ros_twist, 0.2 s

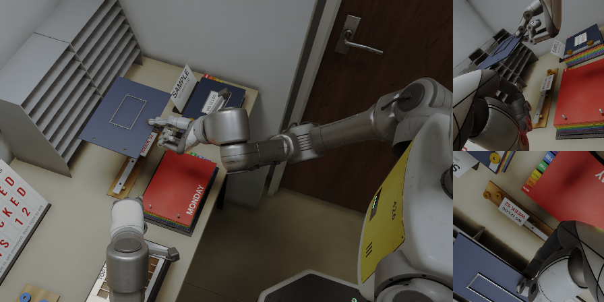R 670 -133 240, 100 0 -3, -3 -2 -100, 0, tips 18 45 133, 18 56 135, 7 48 68, -11 47 60. L 618 90 160, 13 -23 -96, -49 83 -27, 0, tips 25 -68 94, 24 -58 110, 6 -43 69, -11 -41 63. Base. Camera 346 483 1128, 12 -56 -82, -95 -31 8

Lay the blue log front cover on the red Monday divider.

right_twist: {linear: {x: -0.182, y: 0.039, z: -0.147}, angular: {x: -0.02, y: -0.01, z: 0.00}}
right_gripper: {position: 0.000}
right_thumb: {thumb_x: 0.000, thumb_y: 0.000, thumb_z: 0.000}
right_index: {index_x: 0.000, index_y: 0.000, index_z: 0.000}
right_middle: {middle_x: 0.000, middle_y: 0.000, middle_z: 0.000}
right_ring: {ring_x: 0.000, ring_y: 0.000, ring_z: 0.000}
left_twist: {linear: {x: 0.000, y: 0.000, z: 0.000}, angular: {x: 0.00, y: 0.00, z: 0.00}}
left_gripper: {position: 0.000}
left_thumb: {thumb_x: -0.002, thumb_y: 0.009, thumb_z: 0.008}
left_index: {index_x: 0.000, index_y: 0.000, index_z: 0.000}
left_middle: {middle_x: 0.000, middle_y: 0.000, middle_z: 0.000}
left_ring: {ring_x: 0.000, ring_y: 0.000, ring_z: 0.000}
cmd_vel: {linear: {x: 0.000, y: 0.000}, angular: {z: 0.00}}
